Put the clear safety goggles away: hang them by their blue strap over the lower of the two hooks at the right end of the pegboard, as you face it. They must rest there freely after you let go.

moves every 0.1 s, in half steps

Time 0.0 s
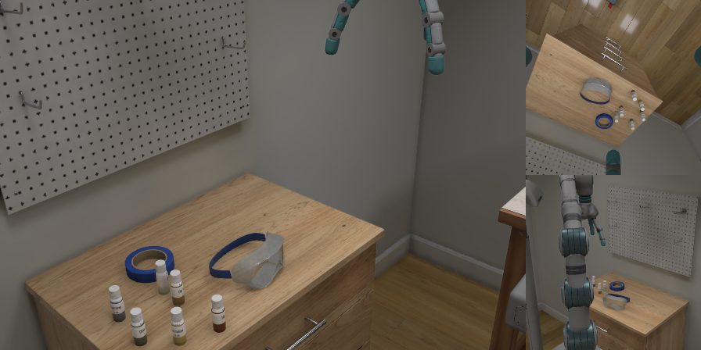C527 R547560481500600500434500425185t500394679i591553679m409553679e646532476

Rt500501500i499500500m501500500
R497504501t500512500i490494500m510494500
R492510504
R484520510500502500500t500511499i491495499m509495499
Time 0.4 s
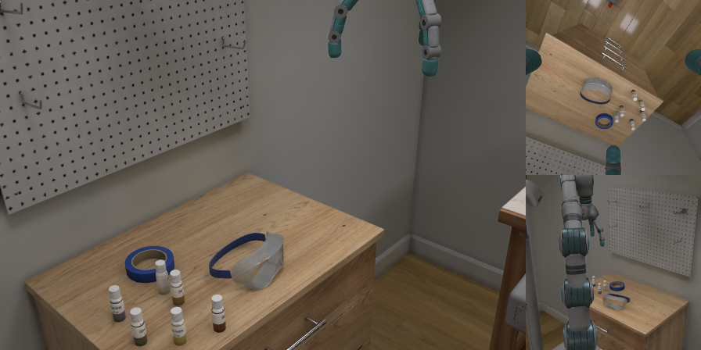C527 R546562481500600500434500425170t500406679i582547679m418547679e645532477

R477534514500506500500t500507499i491495499m509495499
R467550519500506500500t500506500i490494500m509494500
R457564524500508500500t500506500i490494500m510494500
R449576530500508500500t500506500i489494500m511494500
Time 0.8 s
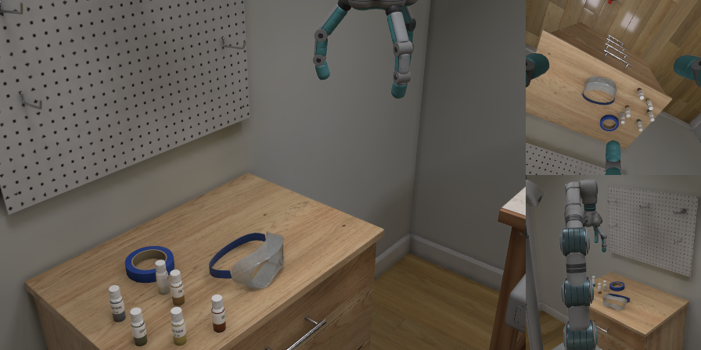C527 R538574486500600500430500429148t500413679i571541679m429541679e641533477

R444584533500508500500t500507500i490494500m510494500
R441588534501510503500t500507500i490494500m510494500
R442588532501510503500t500508500i490494500m511494500
R444588533501510503500t500509500i496497500m504498500
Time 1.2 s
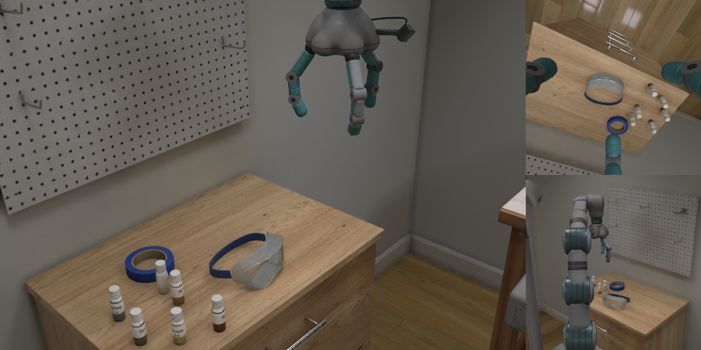C527 R525594493500600500425500434123t500423679i559534679m441534679e631536478

R444590531499508502500t500509500i496498500m504498500
R446592531499508502500t500509500i497499500m502499500
R446592531501508503500t500509500
R449592530501508503500t500507500i487492499m514492499
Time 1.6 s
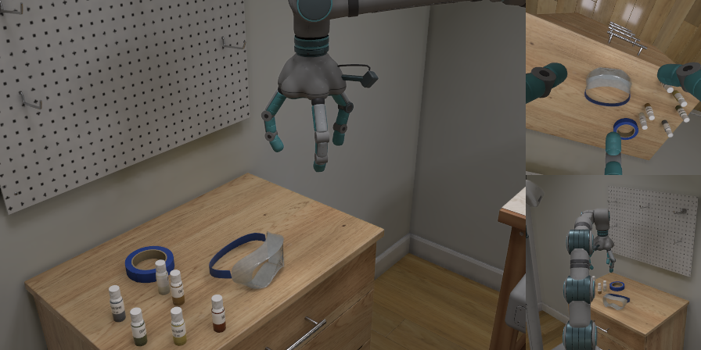C527 R513614500500600500421500439111t500434679i556533679m444533679e619541479

R449594528501508503500t500503500i499499500m501499500
R452596527501508503500t500510499i489493498m512493498
R454598525501506503500t500500501i506503500m494503500
R457598524499506502500t500499500
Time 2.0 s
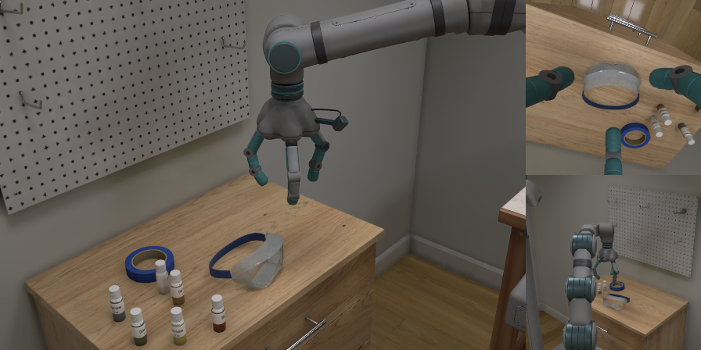C527 R502636506500600500418500443098t500439679i550529678m450529678e607549481

R462598522499506502500
R467592517501506503500
R476582511t500499500
R485570508
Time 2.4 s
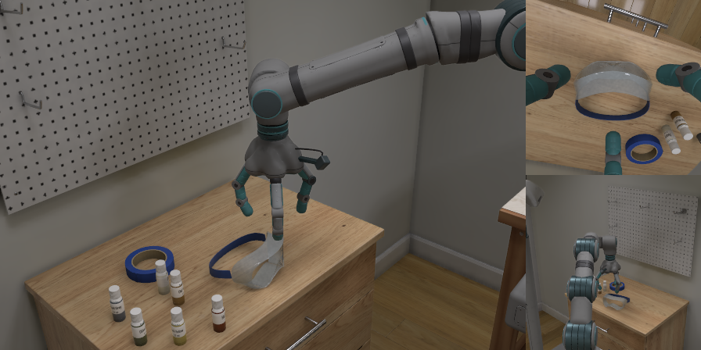C527 R496656509500600500416500446108t500436679i555532678m445532678e597557483

R490554505
R495538503
R499524502
R500512500
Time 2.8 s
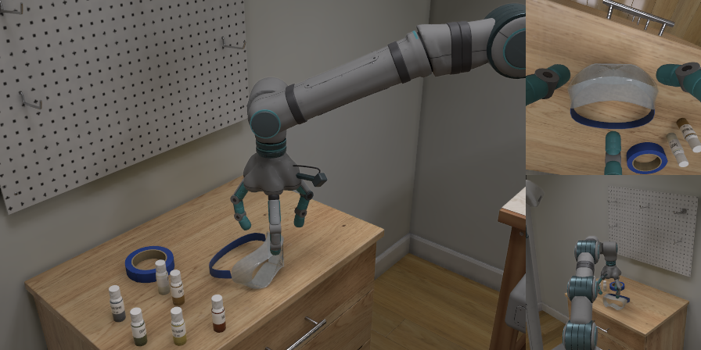C527 R495663510499600500416500446109t500436679i555532678m444532678e594561484

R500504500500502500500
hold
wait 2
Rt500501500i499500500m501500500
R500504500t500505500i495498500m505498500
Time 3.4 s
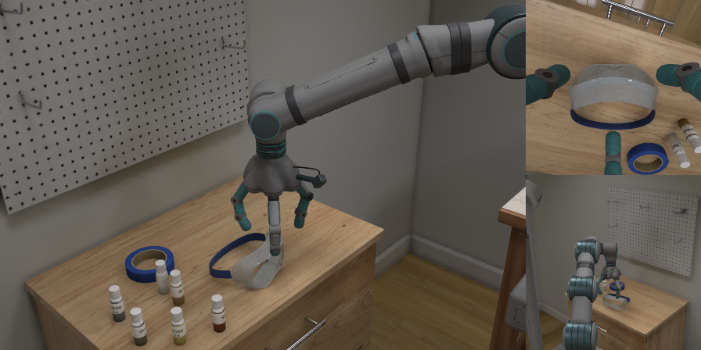C527 R495664510499600500415500447108t500436679i555532678m445532678e594561484

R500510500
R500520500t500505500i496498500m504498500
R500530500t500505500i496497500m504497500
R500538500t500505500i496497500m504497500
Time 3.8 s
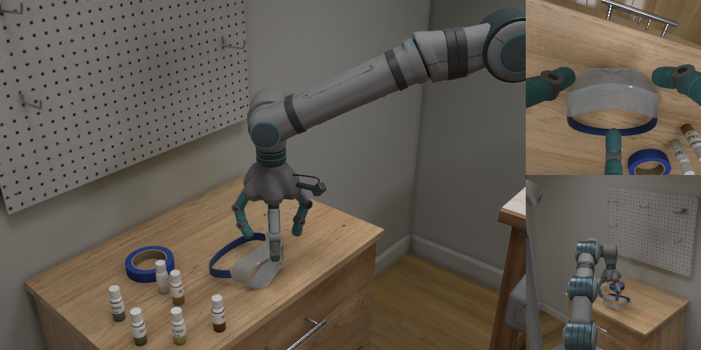C527 R495669510499600500415500447096t500443679i550529679m450529679e593562484

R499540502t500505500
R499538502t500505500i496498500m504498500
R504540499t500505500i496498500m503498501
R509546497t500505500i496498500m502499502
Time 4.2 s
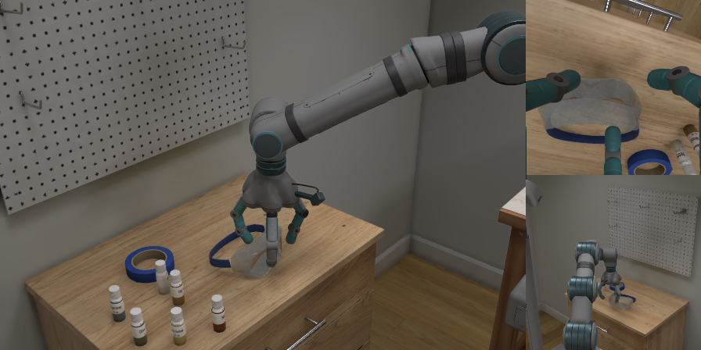C527 R493673510495600502416497446084t500449679i546526679m455525676e592563484

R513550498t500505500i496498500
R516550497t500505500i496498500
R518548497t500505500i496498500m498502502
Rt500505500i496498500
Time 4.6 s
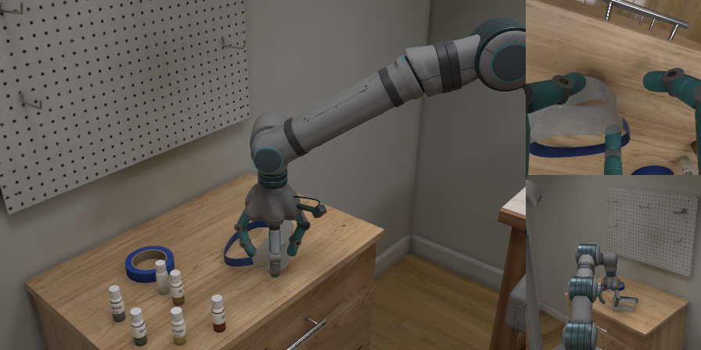C527 R494680510498600501415499447078t500455679i541524679m454526679e590566484

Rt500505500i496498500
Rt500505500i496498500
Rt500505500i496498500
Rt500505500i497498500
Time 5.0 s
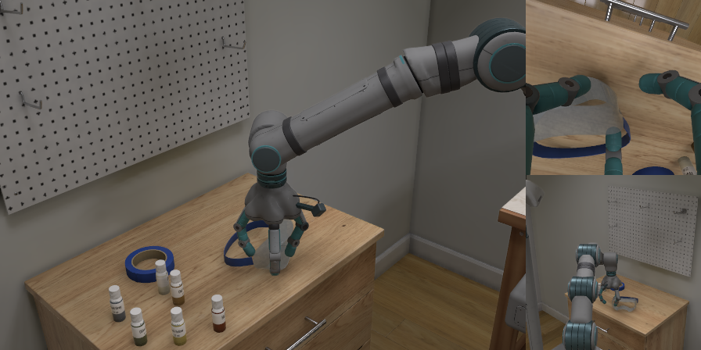C527 R495680510499600500415500447072t500461679i537522678m452528679e590566484

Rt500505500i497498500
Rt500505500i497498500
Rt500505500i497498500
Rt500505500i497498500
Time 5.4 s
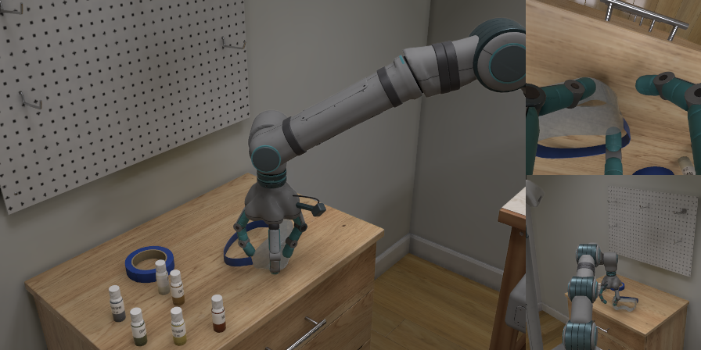C527 R495680510499600500415500447066t500467679i533520678m452528679e590566484

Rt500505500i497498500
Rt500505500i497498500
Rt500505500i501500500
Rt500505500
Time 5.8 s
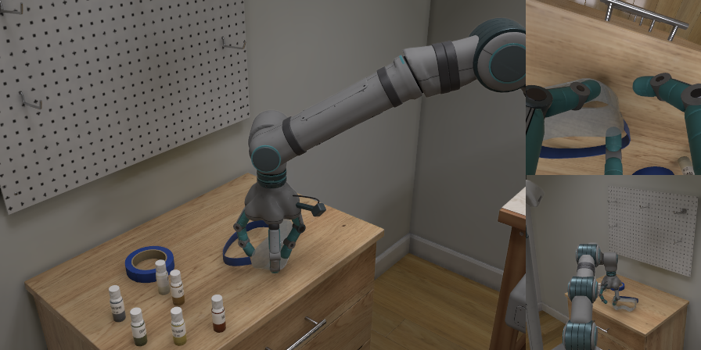C527 R495680510499600500415500447060t500473679i532518678m452528679e590566484

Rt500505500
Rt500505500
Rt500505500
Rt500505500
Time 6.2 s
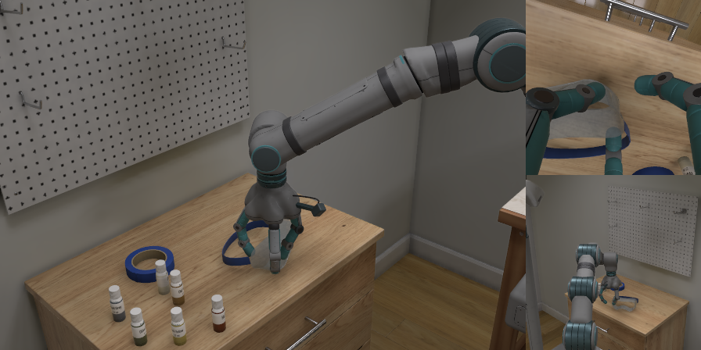C527 R495680510499600500415500447057t500479679i533519679m452528679e590566484

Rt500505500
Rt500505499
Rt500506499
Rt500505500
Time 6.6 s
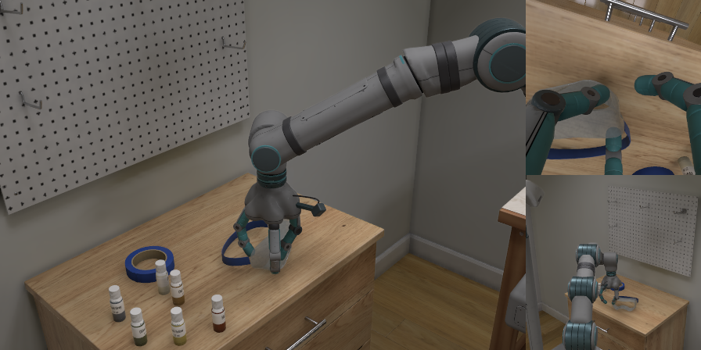C527 R495680510499600500415500447053t500485678i533519679m451528679e590566484

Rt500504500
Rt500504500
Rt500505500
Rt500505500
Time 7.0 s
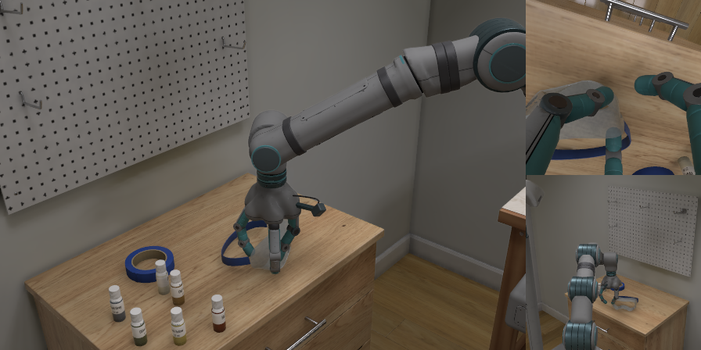C527 R495680510499600500415500447050t500490679i533519679m451529679e590566484

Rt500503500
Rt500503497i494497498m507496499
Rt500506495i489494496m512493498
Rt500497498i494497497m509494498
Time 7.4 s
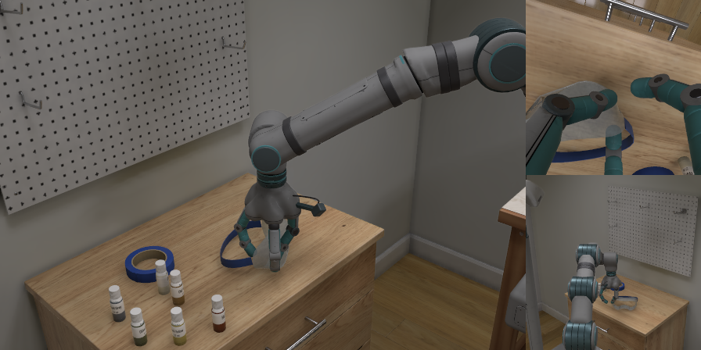C527 R495680510499600500415500447037t500495676i526515676m457525678e590566484

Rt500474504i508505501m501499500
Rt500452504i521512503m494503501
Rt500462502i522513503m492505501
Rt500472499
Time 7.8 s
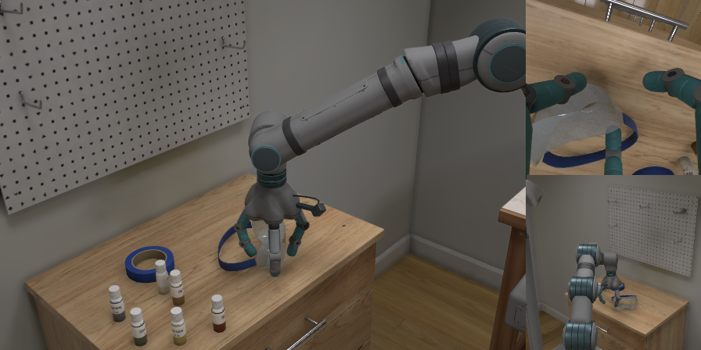C527 R495680510499600500415500447083t500452680i544526679m453527678e590566484

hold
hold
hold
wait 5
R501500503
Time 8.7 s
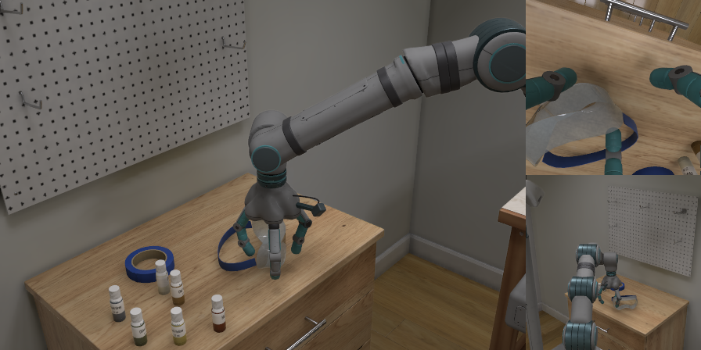C527 R495680510499600500415500447094t500443679i549528679m451529678e590566484

R505500506
R511500512
R516498516
R518500522
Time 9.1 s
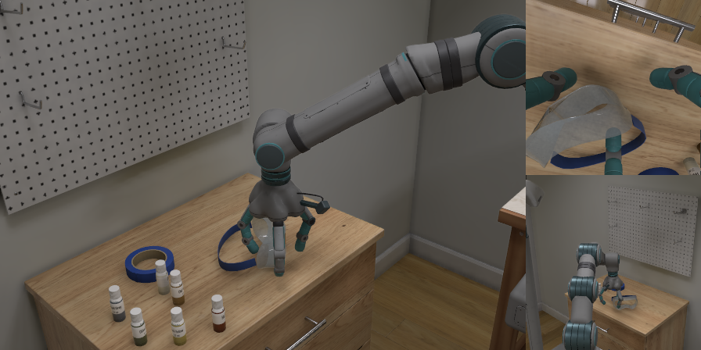C527 R497680513499600500415499447094t500443679i549528679m451529678e591565485

R518500529500496500500
R521500532500488500500
R519498533502480501500
R515500534502478501500
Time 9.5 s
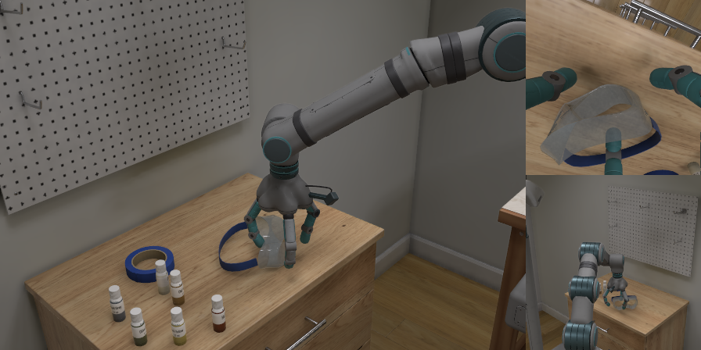C527 R501680520499600501422499438094t500443679i549528679m451529678e593563488

R512502535500478500500
R507500532500480500500
R503498524502486501500
R499500516
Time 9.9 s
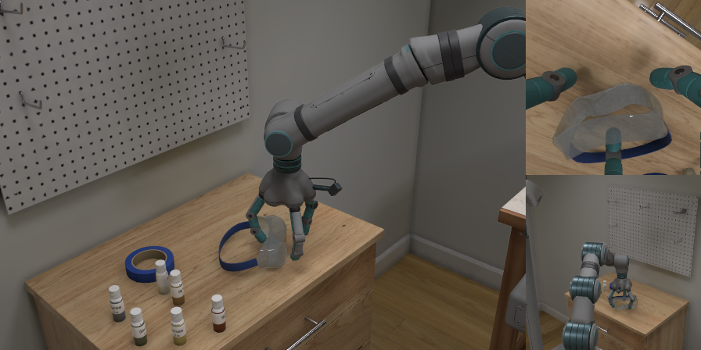C527 R502680526498600501430499428094t500443679i549528679m451529678e594563491

R499500510501498498500
hold
hold
hold
R497498501499496502500t500505500i496497500m504498501
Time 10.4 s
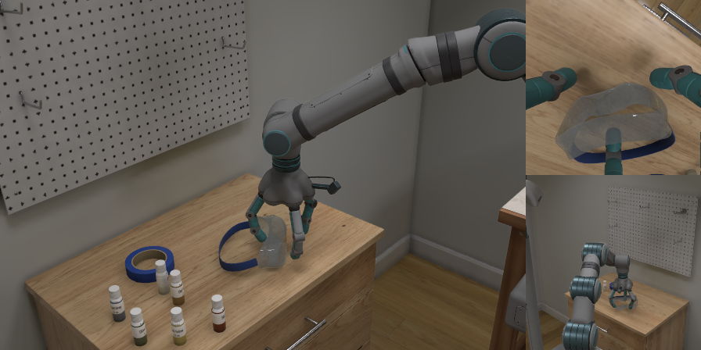C527 R502680527499600501431500428094t500443679i549528679m451529678e593564491

R497498503501492503500
R496500505502488501500t500505500m504498500
R494500506502484501500t500506500i496498500m504497500
R493500508502482501500t500506500i496498500m505497500
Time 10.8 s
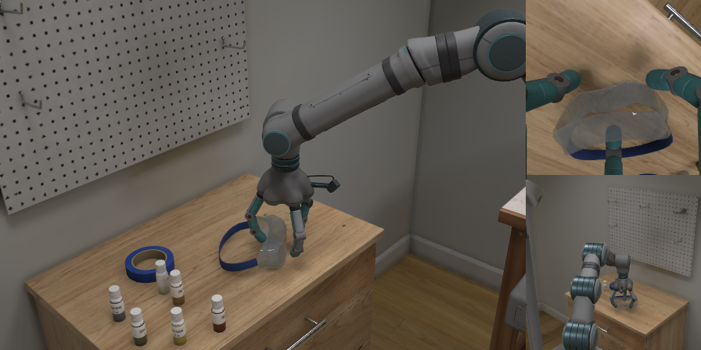C527 R501680528498600502438500422084t500449679i545526679m455526679e593564492

R493498508502482501500t500506500i496498500
R496500507500482500500t500506500i496498500m504497500
R496498505500486500500t500506500i496498500m505497500
R497500503502490501500t500506500i496498500
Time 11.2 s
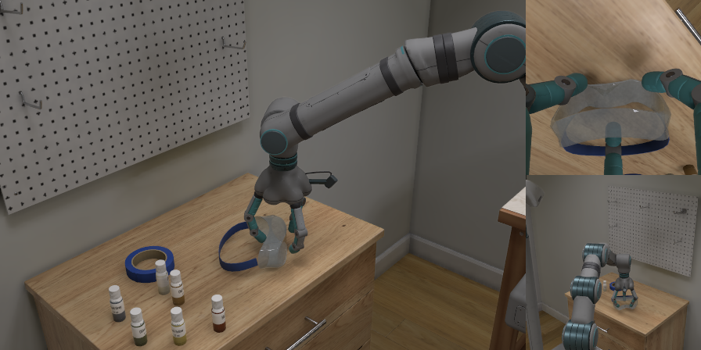C527 R500680530498600502448500415071t500457679i540523679m460523679e592565492

R497500503502492501500t500506500i496498500m505497500
Rt500506500i496498500m505497500
Rt500506500i496498500m505497500
Rt500506500i496498500m505497500
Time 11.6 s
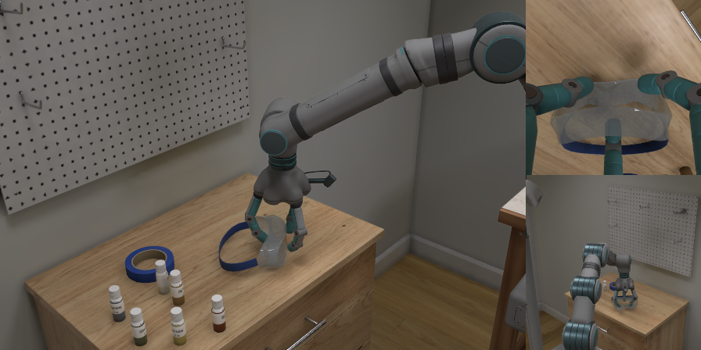C527 R500680530497600503451501413058t500465679i536521679m466520679e592565492

Rt500506500i496498500m505497500
Rt500506500i496498500m505497500
Rt500500499i496497500m501500500
Rt500502499i499499500m502499499
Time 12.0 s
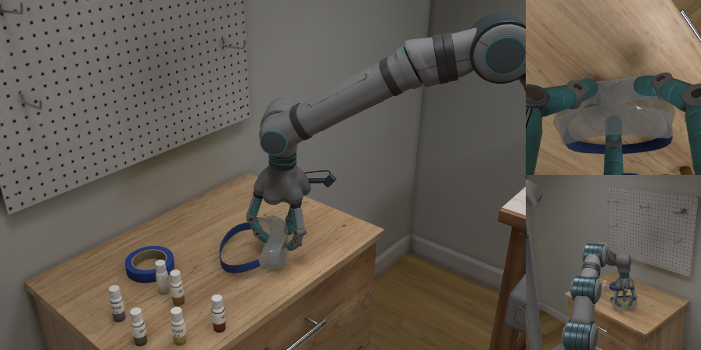C527 R500680530497600503451501413050t500469679i532518679m468519680e592565492

Rt500506498i495497498m507495497
Rt500510497i491496496m512492495
Rt500511495i488494494m515491493
R500496500i489495495m515490493
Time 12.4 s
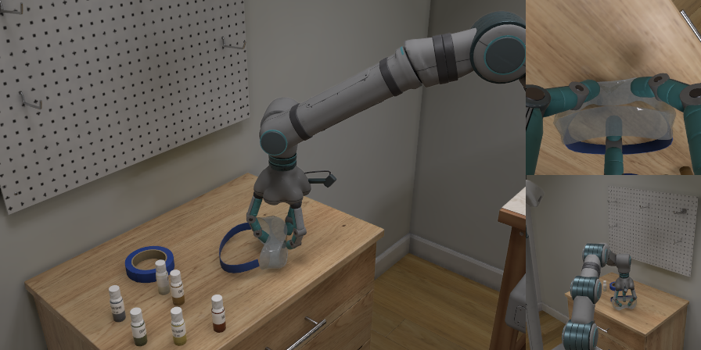C527 R500680530497600503451501413045t500472678i529515677m470519679e592565492

R500488500t500509496i491497497
R500476500m513490494
R501456504i491499498m513489494
R503434509500502500500
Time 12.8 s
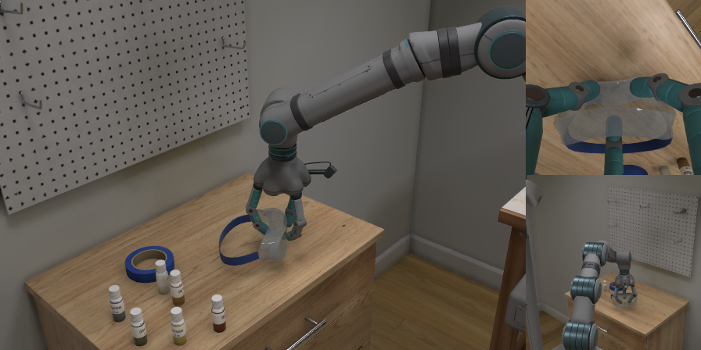C527 R500673531497600503451501413045t500472678i529515677m469519679e594563492

R507410519501508503500
R511400526502512507500
R515406534502516520500
R518424537506518529500
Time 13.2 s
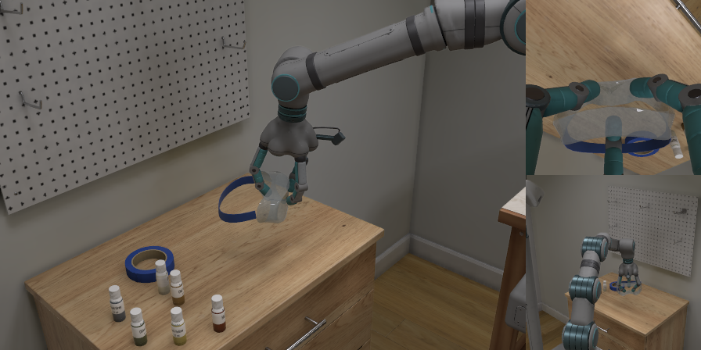C527 R502652537487599505442496418045t500472678i528516677m469518679e603554492

R517442539506516533500i491500497m514489493
R516458534508514536500
R515468534508512536500
R510470535510512537500
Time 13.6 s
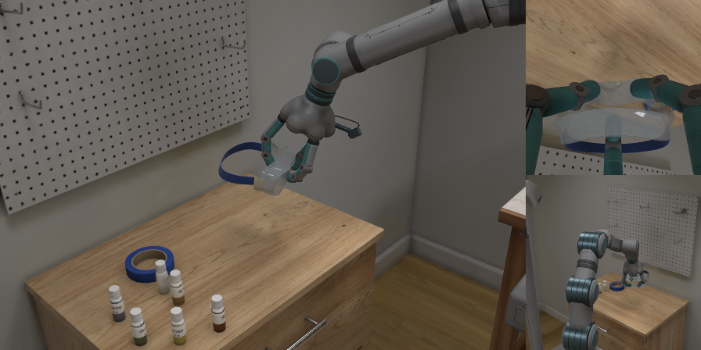C527 R504643546461591513437484424045t500472678i527517677m468518679e620544491

R508474536510512537500
R507476538510512537500
R504478539510510537500
R504478541510510537500
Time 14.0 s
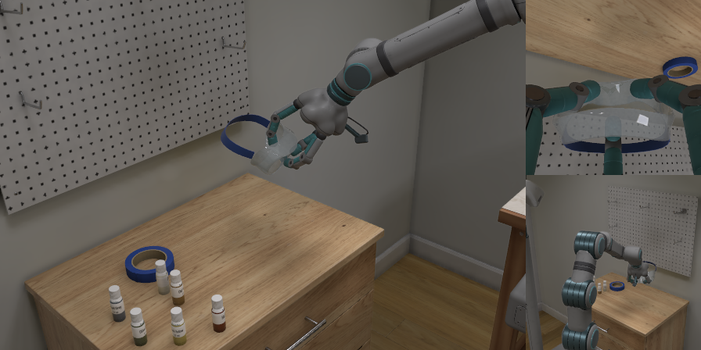C527 R504637554439576523437471428045t500472678i527517677m468518679e630540489

R501480542512510535500
R501480544514508536500t499508497i493500498m515488493
R497482543515508534500
R496482547515508534500
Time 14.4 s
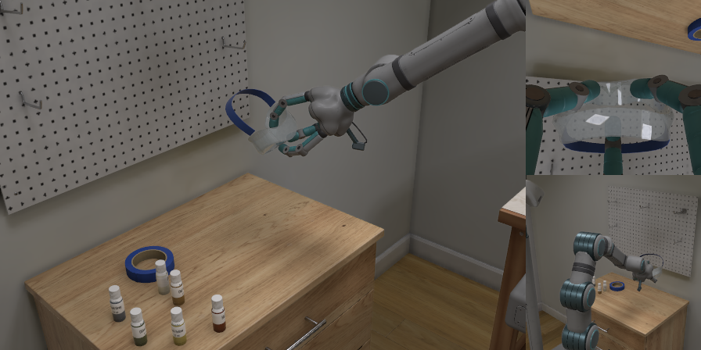C527 R503632564423555533442461429045t500472678i527517677m468518679e634540489

R496482547515510534500
R494484546516510534500
R490484545517512533500
R489486543515514532500
